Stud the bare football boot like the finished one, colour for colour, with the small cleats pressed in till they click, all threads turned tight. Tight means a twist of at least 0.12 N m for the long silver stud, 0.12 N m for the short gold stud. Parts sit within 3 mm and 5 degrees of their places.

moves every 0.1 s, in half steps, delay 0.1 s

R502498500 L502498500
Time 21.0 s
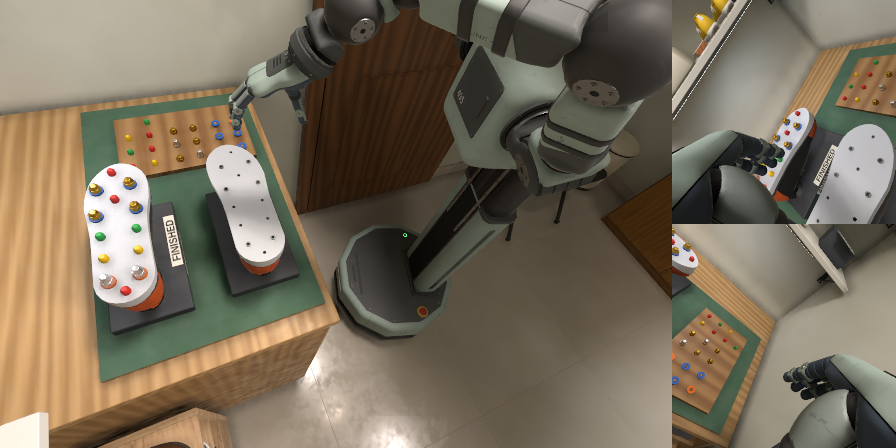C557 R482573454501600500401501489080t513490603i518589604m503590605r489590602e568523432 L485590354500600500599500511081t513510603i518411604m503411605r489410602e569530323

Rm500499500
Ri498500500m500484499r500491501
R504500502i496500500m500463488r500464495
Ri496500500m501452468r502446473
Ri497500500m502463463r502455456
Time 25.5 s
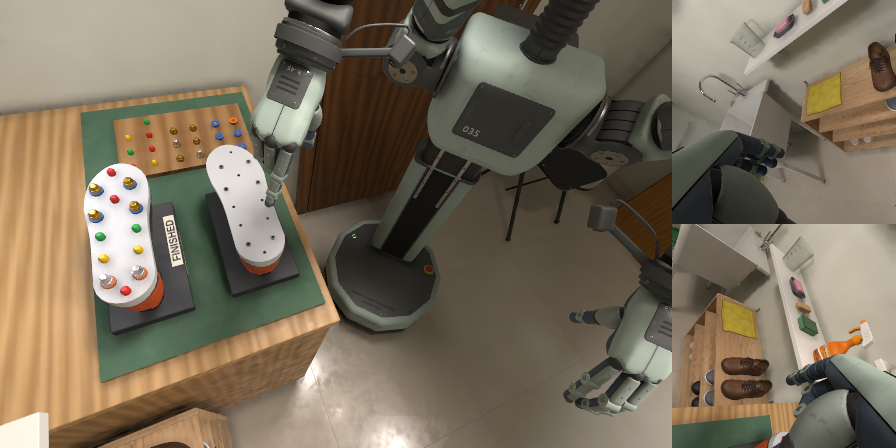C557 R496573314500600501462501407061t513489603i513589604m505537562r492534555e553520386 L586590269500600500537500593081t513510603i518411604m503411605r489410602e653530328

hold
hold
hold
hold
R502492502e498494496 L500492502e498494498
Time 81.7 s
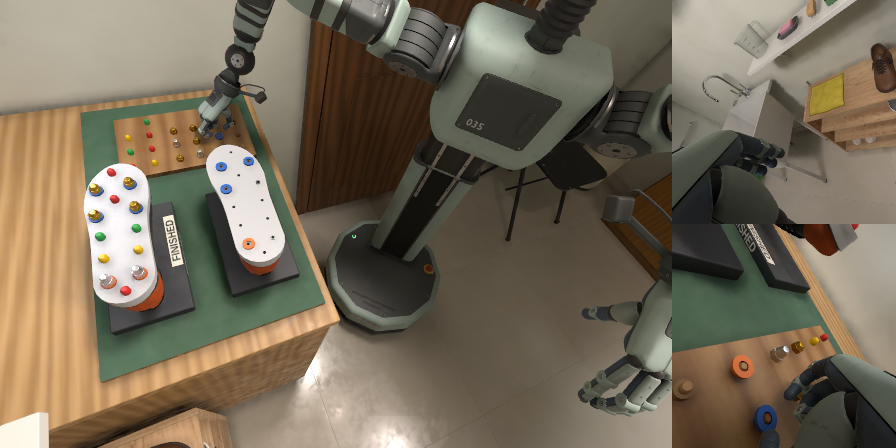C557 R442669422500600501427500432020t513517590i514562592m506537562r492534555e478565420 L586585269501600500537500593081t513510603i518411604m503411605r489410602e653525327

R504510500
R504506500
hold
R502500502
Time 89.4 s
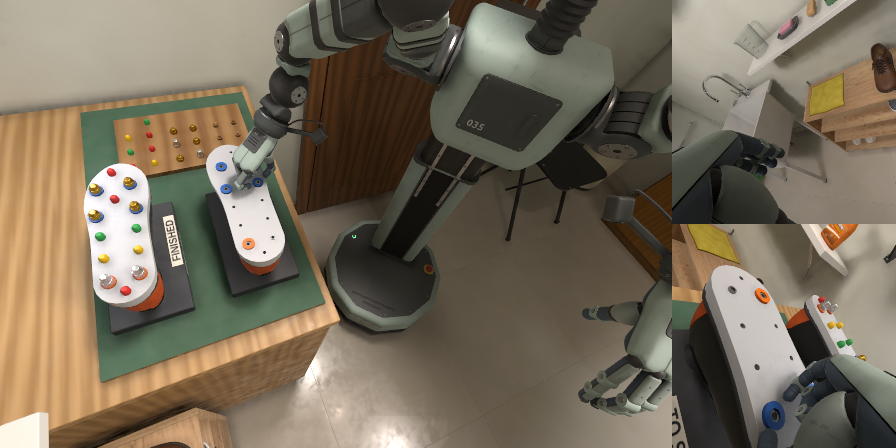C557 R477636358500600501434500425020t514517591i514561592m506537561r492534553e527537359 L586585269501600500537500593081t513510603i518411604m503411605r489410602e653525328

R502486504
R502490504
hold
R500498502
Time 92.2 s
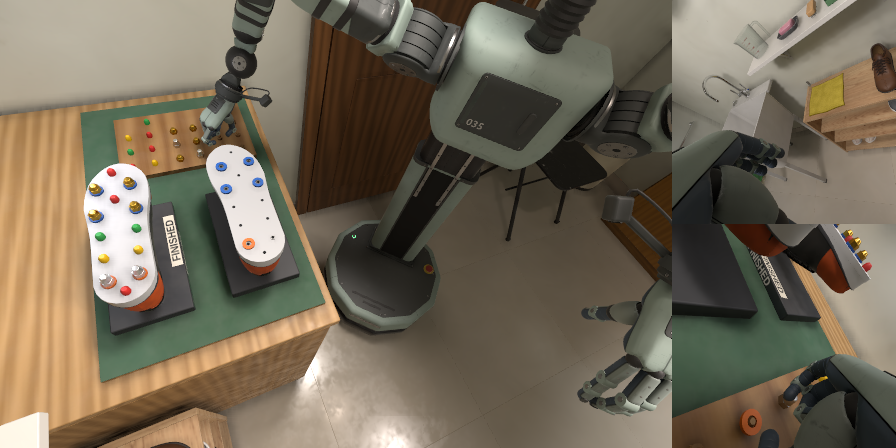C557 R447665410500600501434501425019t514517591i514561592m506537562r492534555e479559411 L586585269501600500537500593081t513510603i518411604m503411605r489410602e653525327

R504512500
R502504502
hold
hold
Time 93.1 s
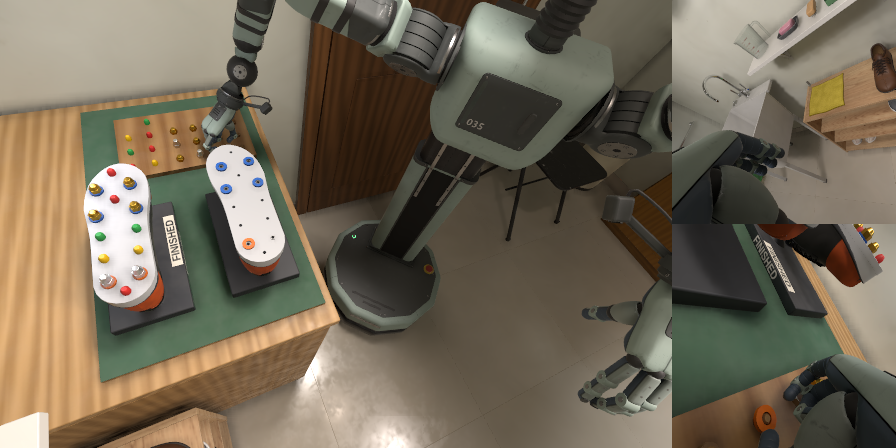C557 R447670410500600502434501425019t514517591i514561592m506537562r492534555e478562413 L586585269501600500537500593081t513510603i518411604m503411605r489410602e653525327

R502512500
R502506502
R502502502
R504500502498500500500
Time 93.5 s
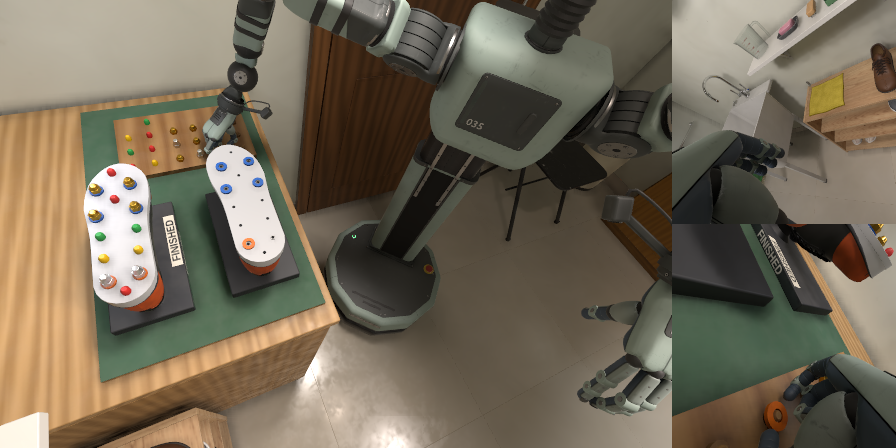C557 R447672410500600502434501425019t514517591i514561592m506537562r492534555e478564414 L586585269501600500537500593081t513510603i518411604m503411605r489410602e653525327

hold
Rt500502500i500498500
Rt501505500i501495500
Ri501495500
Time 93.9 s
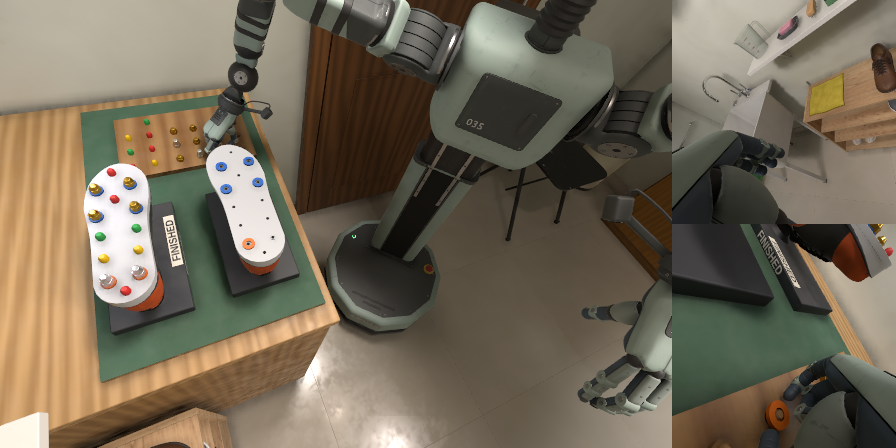C557 R447672410500600501434500425018t514518591i514560592m506537562r492534555e478564415 L586585269501600500537500593081t513510603i518411604m503411605r489410602e653525327

Ri501495500
Rt500502500i500495500
Rt500502500i500495500
Rt500502500i500495500
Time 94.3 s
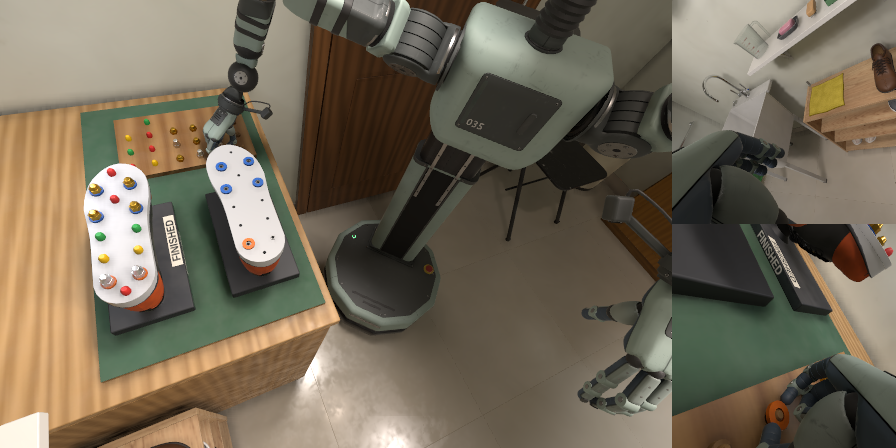C557 R447672410500600501434500425010t514522591i515554592m506537562r492534555e478564415 L586585269501600500537500593081t513510603i518411604m503411605r489410602e653525327

Rt500499499i500499499
Rt500502499i501497498m500500499r500500499
Rt500503498i501497497m500500497r500500497
Rt501505499i501496499
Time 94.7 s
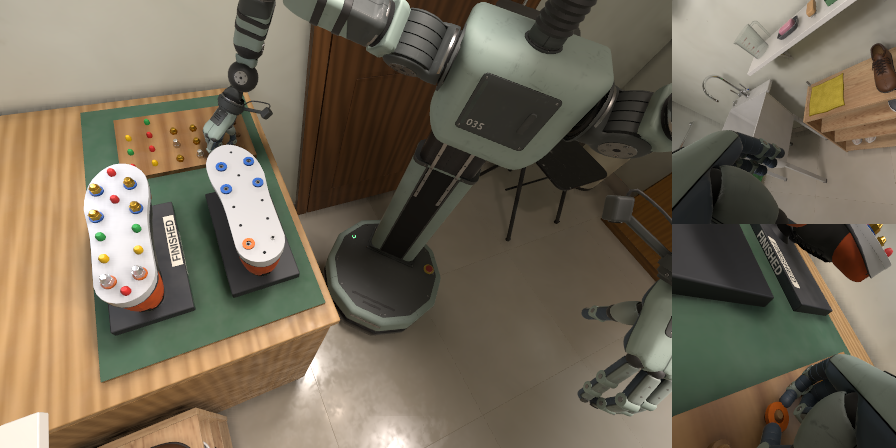C557 R447672410500600501434500425009t514522590i515552591m506537561r492534555e478564415 L586585269501600500537500593081t513510603i518411604m503411605r489410602e653525327

Rm500500497
Rt500503499i500496499m500500497r500500498
R500500500r500500498
Rm500500497r500500498
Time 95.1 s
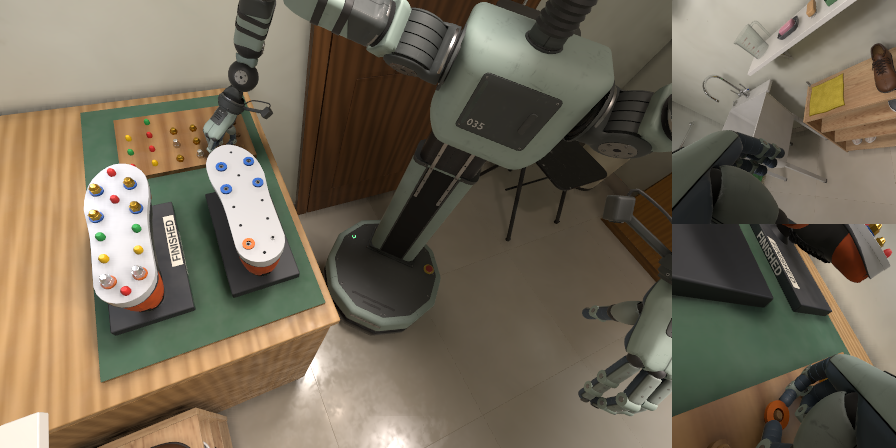C557 R447672410500600501434500425008t515524590i515552591m506537557r492534552e478564415 L586585269501600500537500593081t513510603i518411604m503411605r489410602e653525327

hold
R502498502m500500498r500501498
R502494502
R502488500
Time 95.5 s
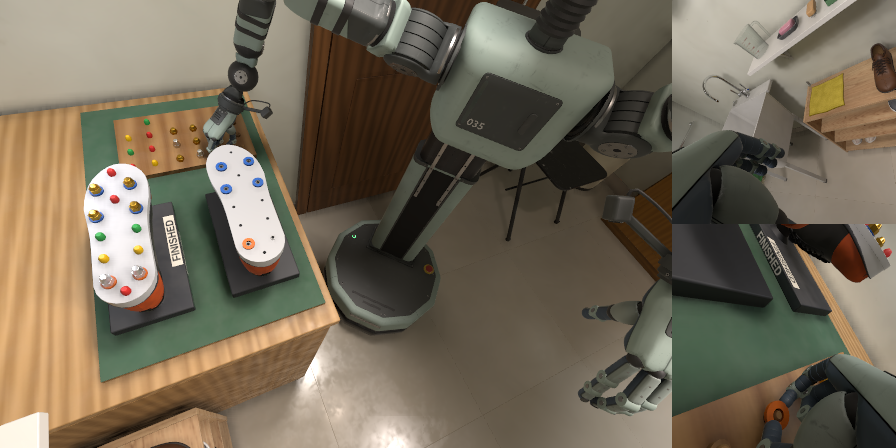C557 R447672410500600501434500425008t514524591i515552591m506537555r492535549e478563414 L586585269501600500537500593081t513510603i518411604m503411605r489410602e652525327

R502482500
R504480502r500501499
R504480502
R502486502
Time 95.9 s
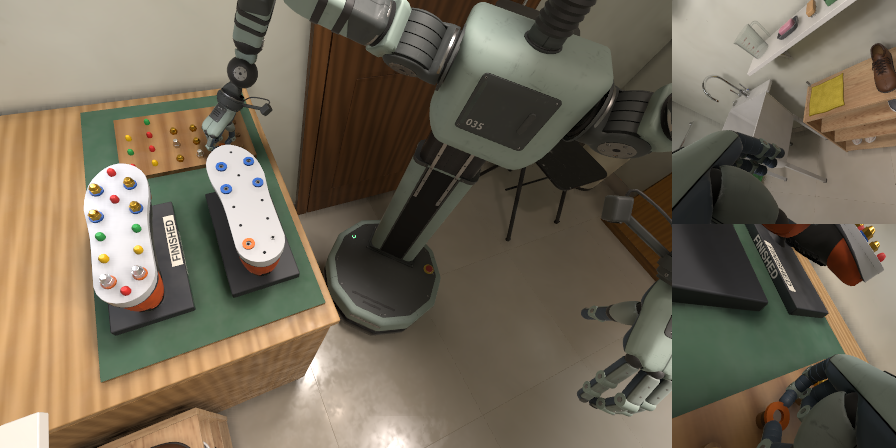C557 R447668410500600501434500425008t514524591i515552591m506537555r492535548e479561412 L586585269501600500537500593081t513510603i518411604m503411605r489410602e653525327

hold
hold
R502486502
R504468502
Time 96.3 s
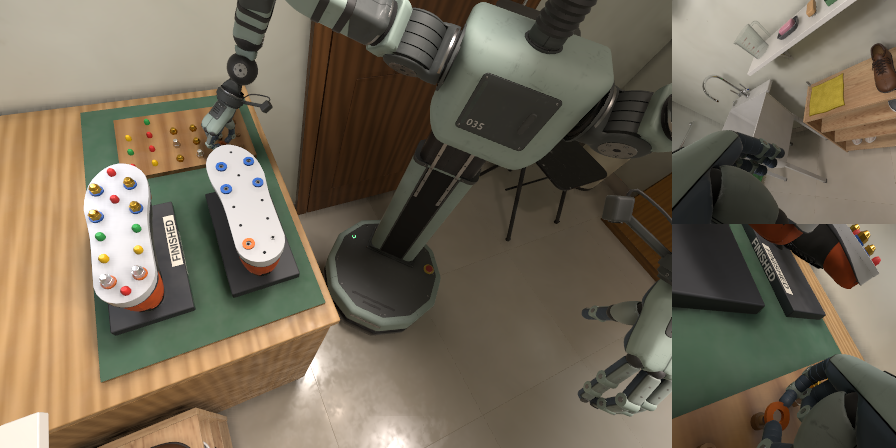C557 R447667410500600501434500425008t514524591i515552591m506537555r492536548e479560412 L586585269501600500537500593081t513510603i518411604m503411605r489410602e653525327

R506452498
R508438495500498500500
R509422489500496500500
R512410481500494500500
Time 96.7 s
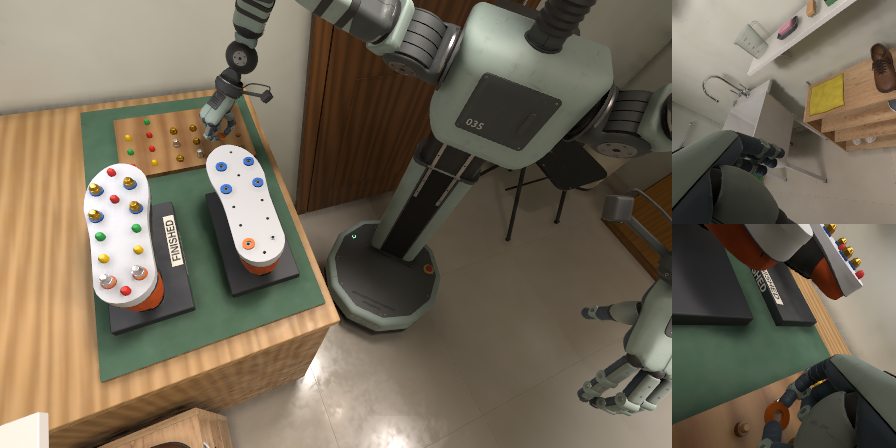C557 R447656409500600501434500425008t514524591i515552591m506537555r492536548e483551406 L586585269501600500537500593081t513510603i518411604m503411605r489410602e653525327

R519408468500492500500
R526414456500492500500
R534424445500492500500
R539436435500492500500
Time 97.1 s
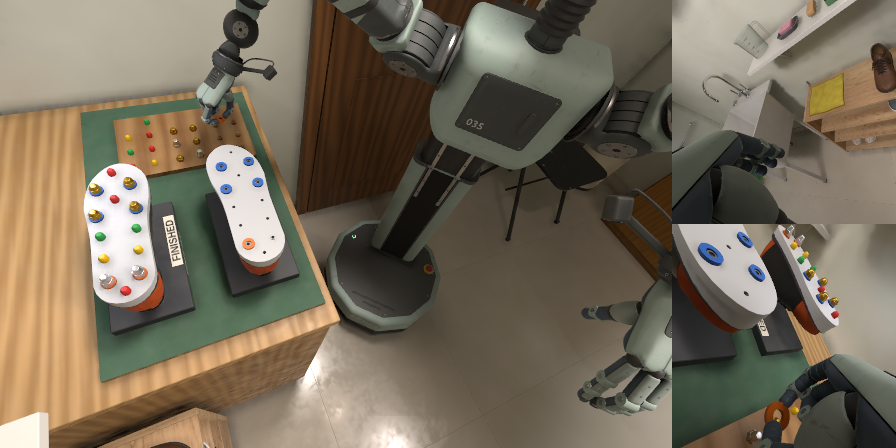C557 R451636400499600501439500421008t514524591i515552591m506537555r492536548e494537395 L586585269501600500537500593081t513510603i518411604m503411605r489410602e653525327

R542454424500492500500
R545472418500492498500
R547486414500492498500
R547494414500490500500
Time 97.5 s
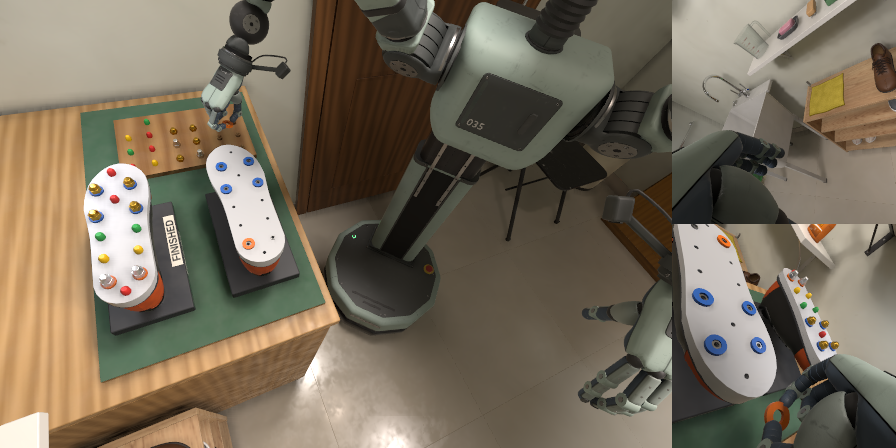C557 R462628380500600501444501417008t514524591i515552591m506537555r492536548e507531381 L586585269501600500537500593081t513510603i518411604m503411605r489410602e652525327

R547498412500490500500
R547500414500492500500
R547498412498492500500
R549498412498492500500
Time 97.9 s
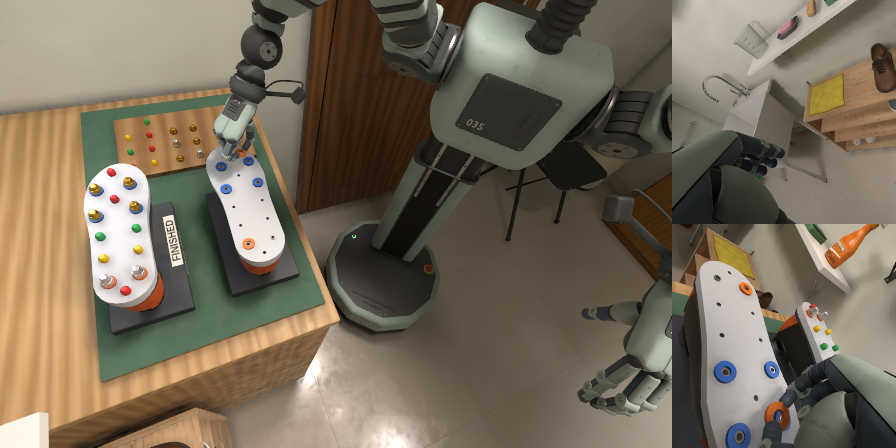C557 R472628360500600501450501413008t514524591i515552591m506537555r492536548e520531369 L586585269501600500537500593081t513510603i518411604m503411605r489410602e653525327

R547498414500492500500
R547498414500492500500i500497500
R547498412498492502500
R545500414498492502500e560510477
